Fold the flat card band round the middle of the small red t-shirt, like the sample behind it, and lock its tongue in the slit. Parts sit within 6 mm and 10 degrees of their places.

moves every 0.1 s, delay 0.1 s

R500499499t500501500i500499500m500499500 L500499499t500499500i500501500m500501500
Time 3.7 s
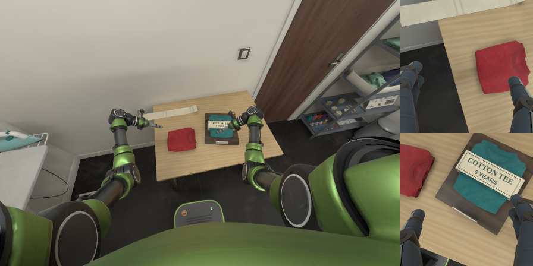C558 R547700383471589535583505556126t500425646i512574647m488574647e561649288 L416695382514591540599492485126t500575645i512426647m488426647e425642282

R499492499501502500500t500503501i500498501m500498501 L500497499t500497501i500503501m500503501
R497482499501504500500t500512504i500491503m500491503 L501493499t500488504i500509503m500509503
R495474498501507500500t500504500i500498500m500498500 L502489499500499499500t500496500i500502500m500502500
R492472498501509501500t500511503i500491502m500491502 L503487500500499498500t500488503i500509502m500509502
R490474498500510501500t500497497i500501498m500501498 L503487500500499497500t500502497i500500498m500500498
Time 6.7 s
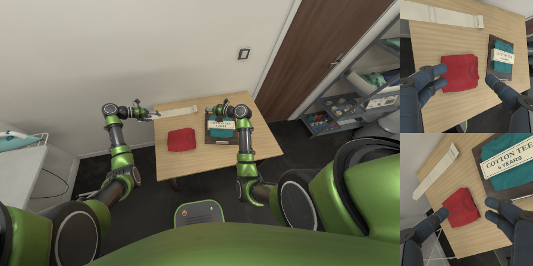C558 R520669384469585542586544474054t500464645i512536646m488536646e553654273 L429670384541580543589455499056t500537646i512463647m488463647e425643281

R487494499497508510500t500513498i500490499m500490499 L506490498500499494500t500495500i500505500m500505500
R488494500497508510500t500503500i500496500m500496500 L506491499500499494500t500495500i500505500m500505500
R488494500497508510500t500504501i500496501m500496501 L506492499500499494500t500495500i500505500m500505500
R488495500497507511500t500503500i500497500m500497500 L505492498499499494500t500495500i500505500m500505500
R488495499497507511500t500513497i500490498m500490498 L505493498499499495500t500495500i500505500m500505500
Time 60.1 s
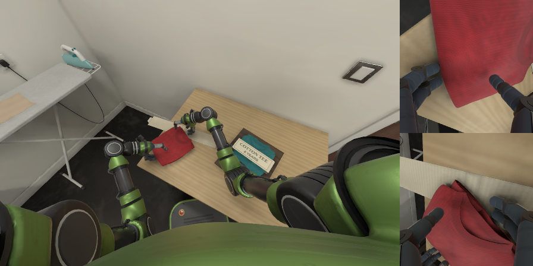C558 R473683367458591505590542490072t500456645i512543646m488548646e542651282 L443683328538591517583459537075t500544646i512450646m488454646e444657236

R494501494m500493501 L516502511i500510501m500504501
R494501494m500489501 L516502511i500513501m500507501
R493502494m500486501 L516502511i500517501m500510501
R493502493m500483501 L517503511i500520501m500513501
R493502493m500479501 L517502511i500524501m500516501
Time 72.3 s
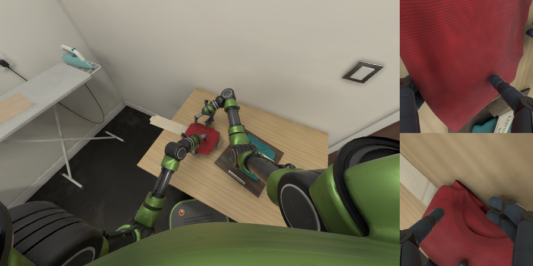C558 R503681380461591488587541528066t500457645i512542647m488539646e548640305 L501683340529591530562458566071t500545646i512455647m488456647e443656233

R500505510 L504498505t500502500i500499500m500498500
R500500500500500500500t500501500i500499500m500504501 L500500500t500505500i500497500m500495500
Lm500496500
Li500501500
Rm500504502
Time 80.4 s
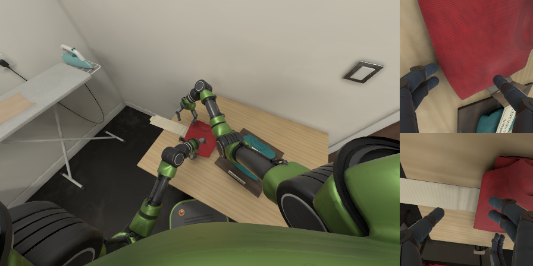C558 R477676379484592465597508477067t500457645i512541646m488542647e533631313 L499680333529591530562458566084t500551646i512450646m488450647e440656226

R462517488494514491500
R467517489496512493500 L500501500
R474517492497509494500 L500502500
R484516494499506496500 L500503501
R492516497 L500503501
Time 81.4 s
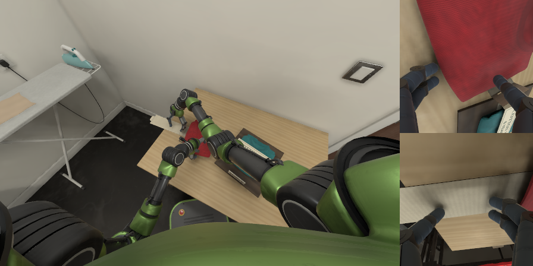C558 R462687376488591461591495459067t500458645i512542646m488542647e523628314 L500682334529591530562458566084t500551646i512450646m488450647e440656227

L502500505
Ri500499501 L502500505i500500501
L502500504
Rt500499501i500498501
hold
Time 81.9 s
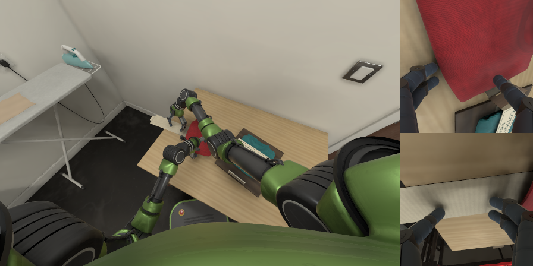C558 R462687376488591461591495459067t500458645i512543646m488542647e523628314 L500682336529591530562458566084t500551646i512449647m488450647e441656229

L500499497i500502500
L498499495
Rt500498500i500497501 L498499494
hold
Li500500499
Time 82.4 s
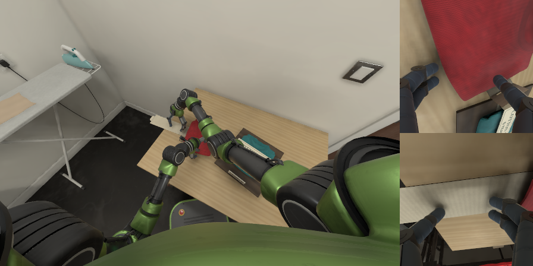C558 R462687376487591461591495459067t500458646i512542646m488542647e523628314 L500682335529591530562458566083t500551646i512450647m488450647e440656228

hold
Li500499500
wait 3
Rt500498501i500497501 L500500501
hold
hold
Ri500497500
hold
Rt500497500
hold
R501504498 L500495499
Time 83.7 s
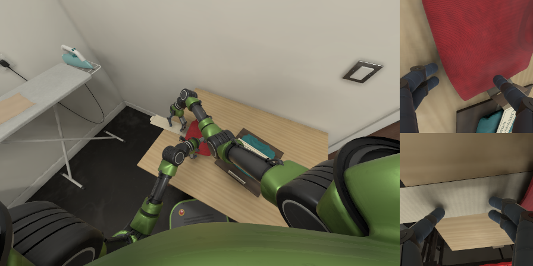C558 R462687376487591461591495459067t500458646i512542647m488542647e523628314 L500682335529591530562458566084t500551646i512449647m488450647e440656228

R501500498 L499486497
R501494498t500498500 L499482496t500499500i500502500m500502500
R501488499 L499485497t500492500i500507500m500507500
R502480499501500501500t500503500i500497500m500498500 Lt500496500i500505500m500505500
R504474500504499502500t500512498i500493499m500492499 Lt500499500i500501500m500501500
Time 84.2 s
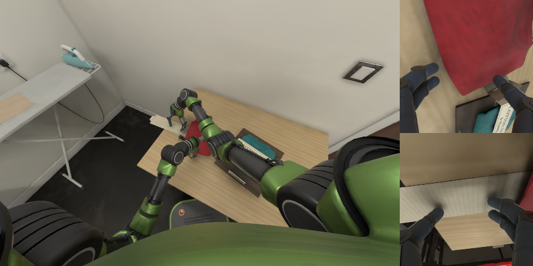C558 R463685375488591460591494459068t500456646i512539647m488542647e524629312 L499677333529591530562458566076t500547646i512453647m488454647e441656227

R508472501507498503500t500503500i500497500m500497500 Lt500494500i500505500m500505500
R511472502511496504500t500501500 Lt500497500i500503500m500503500
R514474504514495505500t500506500i500494500m500495500 L497496502t500496500i500505500m500505500
R515476504516494505500t500504500i500497500m500497500 L492488508499502502500i500502500m500502500
R516477505517494505500t500505500i500495500m500495500 L484481516498504503500t500492499i500506500m500506500
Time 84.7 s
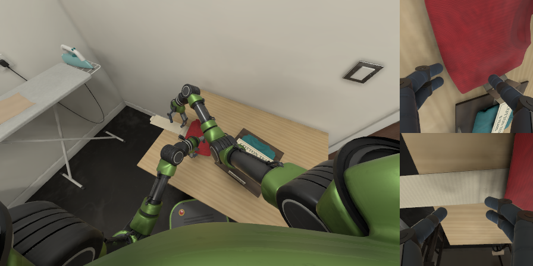C558 R465675376485594470592502462056t500463645i512535647m488537647e527633309 L499676333529591530562458566068t500543646i512457647m488458647e441656227

R517479505518495505500i500498500m500498500 L475478525497507505500t500497500i500503500m500503500
R517481505518495504500t500508499i500494499m500494499 L467479532496509506500t500495500i500505500m500505500
R517483505519495504500t500503500i500497500m500497500 L462481536496511506500t500497500i500505500m500505500
R517484505519495504500t500505500i500495500m500495500 L460483538497513505500t500495500i500505500m500505500
R517486505519495504500m500496500 L458485539499514504500t500495500i500505500m500505500
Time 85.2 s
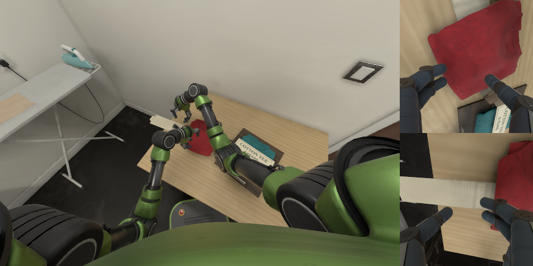C558 R472667380480598495594518473041t500471645i512528646m488530646e533641300 L488668345526594523572465561054t500536646i512464647m488465647e446656245

R517487505519495503500t500504500i500495500m500495500 L458486539500515503500t500495500i500505500m500505500
R517489505520495502500t500504500i500496500m500496500 L457488539501515502500t500495500i500505500m500505500
R517490505520496502500t500504500i500495500m500496500 L457489540503515500500t500495500i500505500m500505500
R516492504520496502500t500504500i500495500m500496500 L457490540504515498500t500495500i500505500m500505500
R516495504519496502500t500504500i500495500m500496500 L457492539506515497500t500495500i500505500m500505500
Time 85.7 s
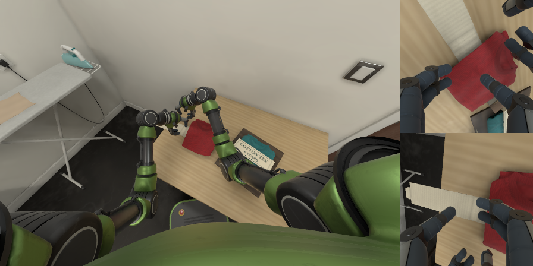C558 R478662382476595518595527484030t500476645i512522646m488525646e537645294 L472664359527594518582467546042t500529646i512470647m488471647e444653262

R515498504518496501500t500504500i500496500m500496500 L458493538507515496500t500496500i500505500m500505500
R514504504516497501500t500504500i500497500m500496500 L459495536509514496500t500495500i500505500m500505500
R512511503514498501500m500496500 L461496535510513495500t500496500i500505500m500505500
R509514502510499500500t500503499i500497499m500498499 L463498533511512494500t500495500i500505500m500505500
Rt500508497i500493498m500494498 L465500531512512494500t500496499i500503499m500503499
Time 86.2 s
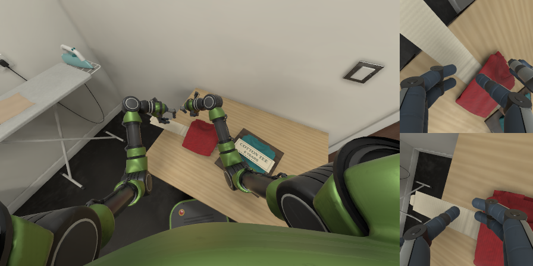C558 R484662385473588539595531496019t500482645i512517646m488519646e542650285 L456662374536591521588459525027t500522646i512477647m488478647e436646278

R502504500t500501500i500499500m500499500 L467502529512510493500t500490497i500507498m500507498
Rt500504498i500497499m500496499 L468504528513509493500t500497499i500503499m500502499
Rt500496502i500504501m500501501 L472508524512507494500t500494498i500505499m500505499
Ri500503501m500501501 L477513520511506495500t500505502i500499501m500498501
L484514513508504496500
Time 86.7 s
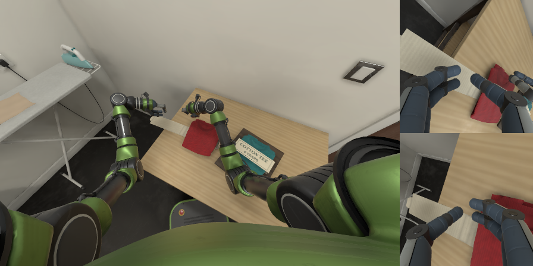C558 R485665385473586543595531498013t500485644i512514646m488515645e543651283 L442663388549582530585448503012t500514644i512484645m488485645e426637289

L491510507t500505502
hold
hold
hold
hold
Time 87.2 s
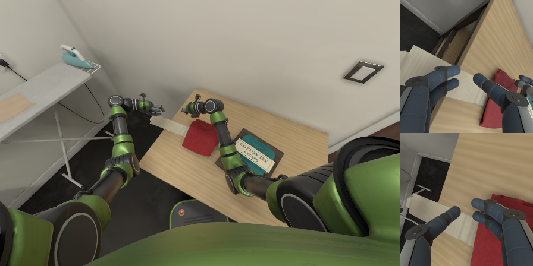C558 R485665385473586543595531498016t500483645i512516646m488516646e543651283 L439667391552579533584445498019t500519646i512483646m488482646e424636291

hold
hold
R501499500
hold
hold
L501499499
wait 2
B500502499
B500509495
B499519488
B498530482
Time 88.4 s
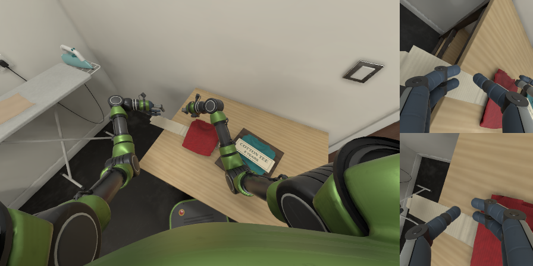C559 R485665385472586543595532498016t500483645i512516646m488516646e541651282 L438666391552579533584446498019t500519646i512483646m488482646e422636291

R497499498 B498539477
B499547472
B499554468
B498560464
B498564462
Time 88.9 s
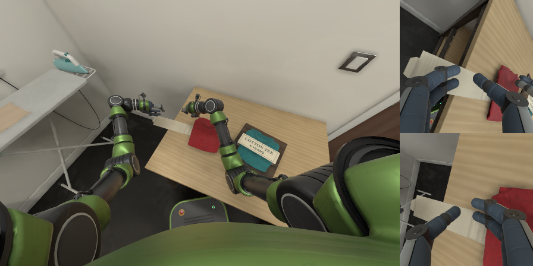C558 R485665385473586543595531498016t500483645i512516646m488516646e543651283 L438666391552579533584445498020t500519646i512483646m488482646e424636291

B499566460
B499567459
B499567459
B499565461
B499561463
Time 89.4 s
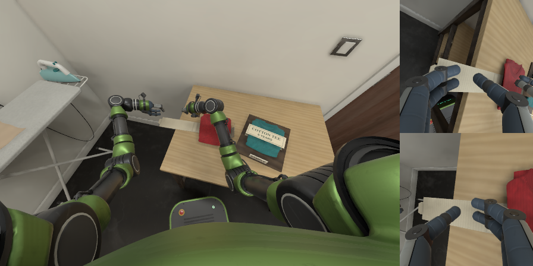C558 R486665385473586543595531498016t500483645i512516646m488516646e543651283 L439667391552579533584445498020t500519646i512483646m488482646e424636291

B498556466
B498550470
B499542475
B499533480
B499524485
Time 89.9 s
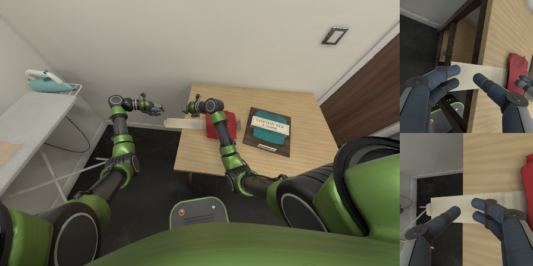C558 R486665386473586543595531498016t500483645i512516646m488516646e543651283 L439666391552578533584445498020t500519646i512483646m488482646e424636292

B499514491
hold
hold
hold
hold
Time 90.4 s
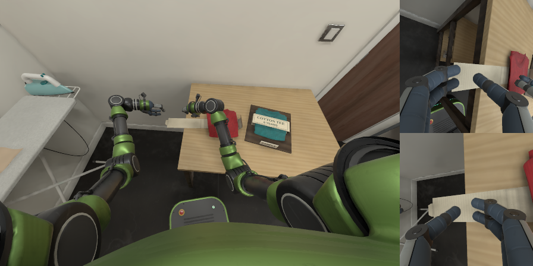C558 R486665385473586543595531498016t500483645i512516646m488516646e543651283 L439666391552579533584445498020t500519646i512483646m488482646e424636291

hold
R498513499 L499511499
R498528499 L500523499
R498540499 L501534499
R498544500 L501537500
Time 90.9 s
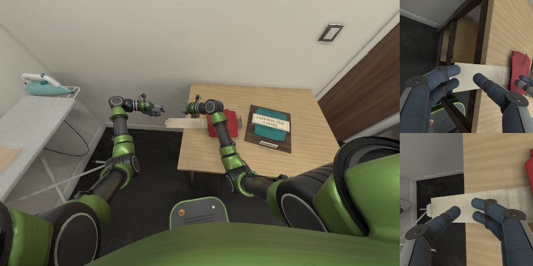C558 R485670385473586543595531498016t500483645i512516646m488516646e544651281 L439671391552579533584445498020t500519646i512483646m488482646e424636291

R498540500 L501536499
R498534499 L501532499
R499525499 L502526499
R500518499 L504519499
R500510499 L508511499
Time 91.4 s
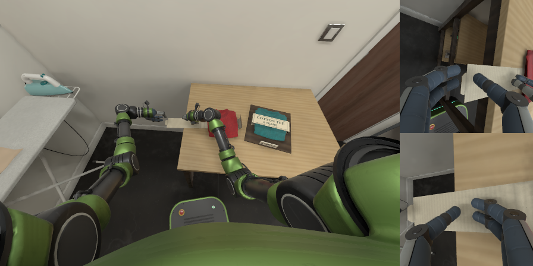C558 R484684385473586543595531498016t500483645i512516646m488516646e544652280 L439683391553578533583445498020t500519646i512483646m488482646e424635292

L510505499
Rm500501501 L510500499
L508497499
Rm500503502 L506494499
L505493499
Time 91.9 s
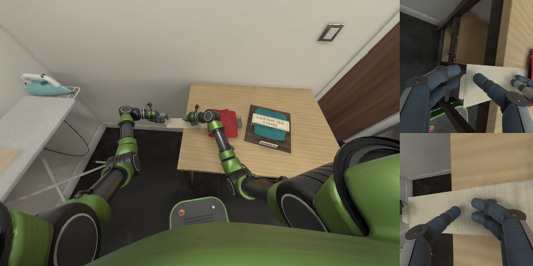C558 R484686386473586543595531498015t500483645i512516646m488514645e544652280 L442686391552579533584445498020t500519646i512483646m488482646e425635292

L505493499m500501500
Rm500504503 L506493499
L508494499
Rm500505503 L509496499m500502500
L510498499
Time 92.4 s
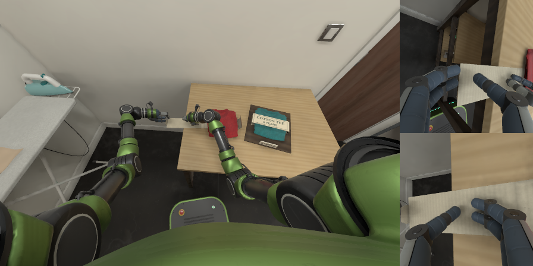C558 R484686386473586543595531498015t500483645i512516646m488515646e544652280 L444684391552579533584445498020t500519646i512483646m488480647e426636291

L509499499m500503500
Rm500506502 L509500499
Rm500506503 L508502499m500503499
L507504500
Rm500507503 L506505500
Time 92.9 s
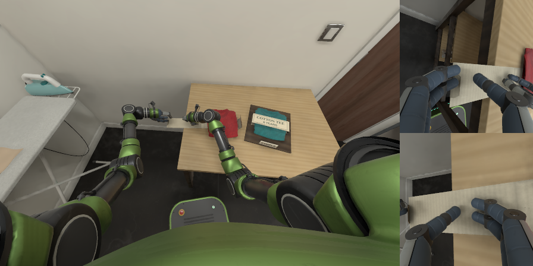C558 R484685386473586543595531498016t500483645i512516646m488515646e544652280 L447684391552579533584445498020t500519646i512483646m488482647e428637291

L504505500
hold
L499495499m500499500
Rm500508502 L496488499
Rm500508503 L492482499m500498501
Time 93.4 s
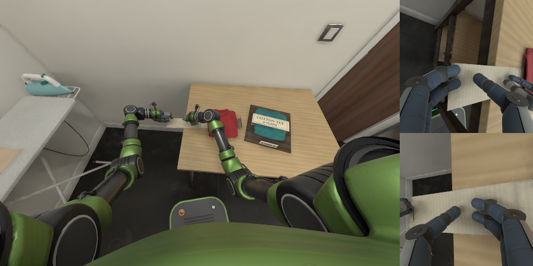C558 R484685386473586543595531498016t500483645i512516646m488515646e544652280 L449685391552579533584445498018t500519646i512483646m488485646e428637291

Rm500509503 L490480500m500498501
L492485500
L495491500
Rm500509503
hold
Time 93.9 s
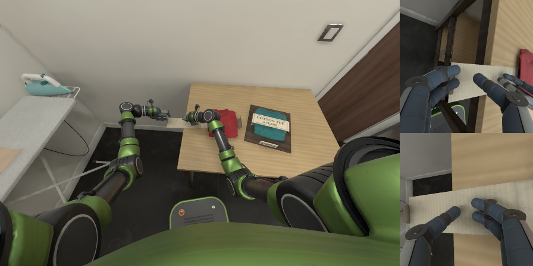C558 R484685386473586543595531498016t500483645i512516646m488515646e544652280 L446679391552579533584445498019t500519646i512483646m488483647e427637291

Rm500510503
hold
hold
hold
R501499499m500510503 L498484498500498499500t500497499i500501500m500502500
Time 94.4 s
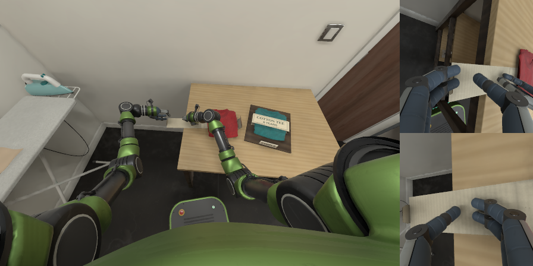C558 R484685386473586543595531498016t500483645i512516646m488516646e544652280 L446679391552579533584445498019t500519646i512483646m488483647e427637291

R501494499 L495470496499496498500t500492497i500505498m500505498
R501488499 L491463493498494497500t500498500i500501500m500501500
R500483499500500499500 L488466491497492495500t500494498i500505499m500505499
R495479499499500498500m500501500 L485474489497490494500t500501501i500501501m500501501
R488478499497499497500m500493498 L483479489497488493500t500496499i500503499m500503499
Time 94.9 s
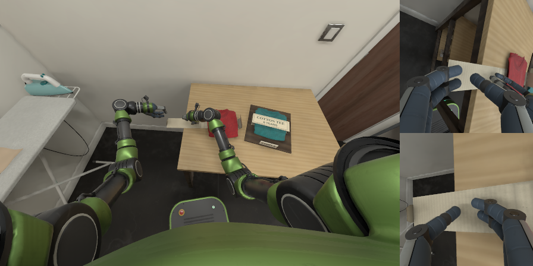C558 R484681385473586543595530498020t500483645i512516646m488525649e543652280 L442667389553577535581442507009t500513644i512487646m488487646e427640286

R479481500495499495500m500492498 L482485488497487492500t500502502i500499501m500499501
R471485501493499493500 L481489488497487492500
R464490501492499491500m500497499 L480493487497487491500i500499501
R459494501491499489500 L480495487497487491500t500501500
R455498500491499488500 L480498487497487490500
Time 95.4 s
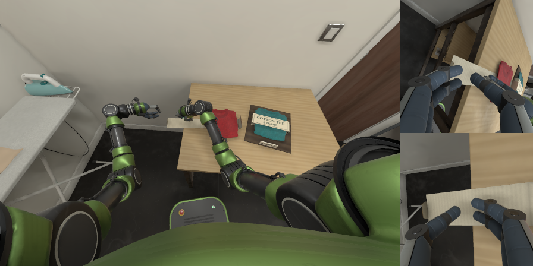C558 R473676386482592534598521497017t500483645i512516646m488517647e536647290 L434663384554573542571434523012t500515646i512486647m488486647e426644278

R453501500491499488500m500499500 L480499487497488490500
R453503500492499488500 L480502487497488490500
R454505500492499488500 L481503488497488491500
R456507500494499488500 L482505488497489491500
R460508499495499489500 L484506489498489492500
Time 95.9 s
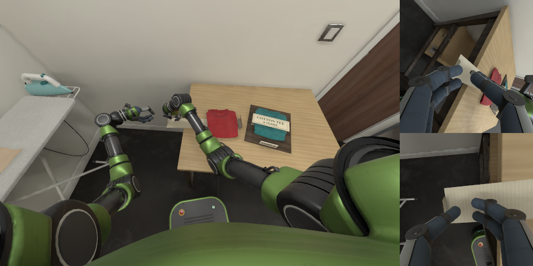C558 R454678386498597523600503497016t500483645i512516646m488516647e521635301 L426663380556567548556426537012t500515645i512486647m488486647e426648271

R468509499496499491500 L487507491498491493500
R476509499497499493500 L491508493499493495500
R486506499 L495506495499496497500
R494503499500500498500
hold
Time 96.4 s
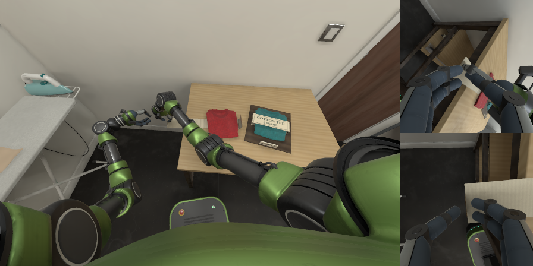C558 R445681386507598519600493498016t500483645i512516646m488516647e512627306 L422666377557564552548423543012t500515645i512486647m488486647e426649267

R501500499
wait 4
R502499500 L502498500
hold
hold
hold
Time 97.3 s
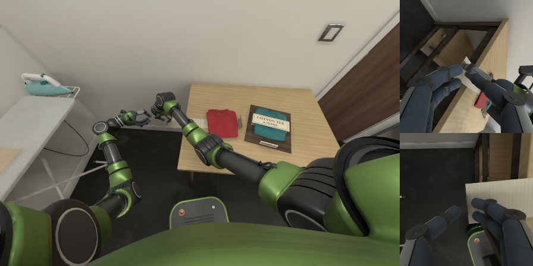C558 R445682386507598519600493497016t500483645i512516646m488516647e511626306 L422666377557564552547423543012t500515645i512486647m488486647e426649266

R503506499500500501500t500501500m500499500
R503512499500500502500t500504499i500498499m500497499
R504516499t500501500i500501500m500499500
R503513499i500499500
R502508499
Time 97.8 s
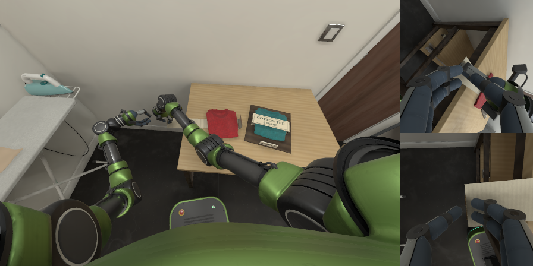C558 R446686386506598519600494497014t500484645i512516646m488515647e512627306 L422666377556564552547423543012t500515645i512486647m488486647e426649266

hold
hold
Rt500504500i500497500m500496500
Rt500505500i500496500m500495500
Rt500505500i500496500m500495500
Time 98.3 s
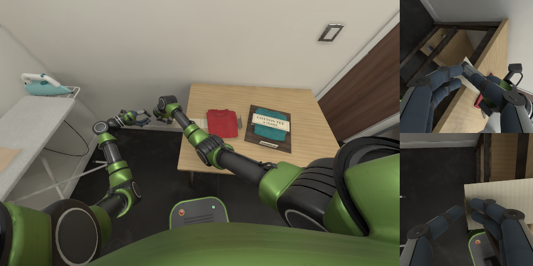C558 R446687386506598519600495497011t500486645i512514646m488513647e512627306 L422666377556564552547423543012t500515645i512486647m488486647e426649266

Rt500505500i500496500m500495500
Rt500505500i500496500m500495500
Rt500505500i500496500m500494500
Rt500504500i500496500
Rt500499500i500495500m500499499
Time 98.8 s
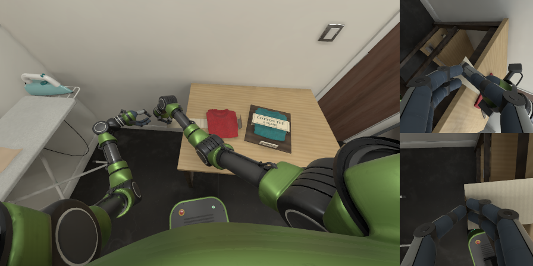C558 R446687386506598519600495497000t500492646i512508647m488507648e512627306 L422666377557564552547423543012t500515645i512486647m488486647e426649266

Rt500506497i500497498m500494497
Rt500512494i500494496m500490495
Rt500517491i500491495m500488494
Rt500515492
Rt500514493i500490496m500488495
